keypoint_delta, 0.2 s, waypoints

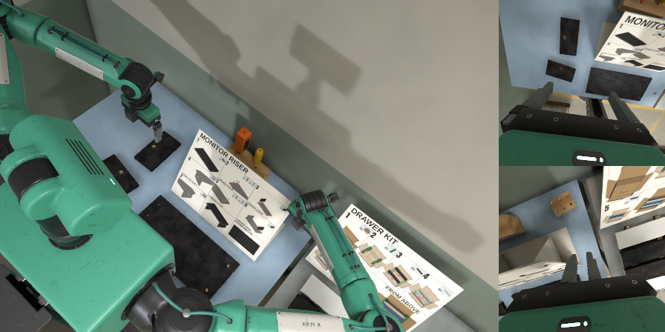R 326 1143 438, 10 99 8, 65 0 -76, 18. L -184 999 676, 0 100 0, 77 0 -64, 110. Base. Camera 1378, 12 86 49, 99 -14 0

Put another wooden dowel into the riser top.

R570490579501500503499500501 L499500500 B500499500
